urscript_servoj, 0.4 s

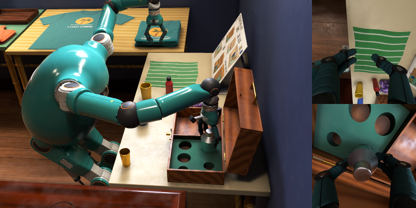R joints 119 63 -71 63 -86 99 88, 647 -287 890, 1 0 -100, -50 87 0, 59, tips 0 -42 145, 12 34 147, -12 34 147. L joints 126 123 -71 120 -65 105 30, 345 431 973, 0 0 -100, 100 1 0, 35, tips 0 27 145, 12 -26 146, -12 -26 146. Torso joints 327. Base. Camera 640 -1384 1825, -14 81 -57, 99 13 -6
servoj([2.0711, 1.0996, -1.2430, 1.1074, -1.4942, 1.7202, 1.5326]) # right
rq_move(136) # right
set_thumb([0.000, -0.042, 0.145]) # right
set_index([0.012, 0.034, 0.147]) # right
set_middle([-0.012, 0.034, 0.147]) # right
servoj([2.1992, 2.1525, -1.2406, 2.0977, -1.1296, 1.8378, 0.5208]) # left
rq_move(184) # left
set_thumb([0.000, 0.027, 0.145]) # left
set_index([0.012, -0.026, 0.146]) # left
set_middle([-0.012, -0.026, 0.146]) # left
set_torso([0.327])
set_base([0.000, 0.000, 0.0000])

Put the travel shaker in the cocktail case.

servoj([2.0733, 1.0991, -1.2433, 1.1075, -1.4935, 1.7250, 1.5338]) # right
rq_move(130) # right
set_thumb([0.000, -0.044, 0.145]) # right
set_index([0.012, 0.036, 0.147]) # right
set_middle([-0.012, 0.036, 0.147]) # right
servoj([2.1994, 2.1524, -1.2398, 2.0978, -1.1292, 1.8387, 0.5214]) # left
rq_move(183) # left
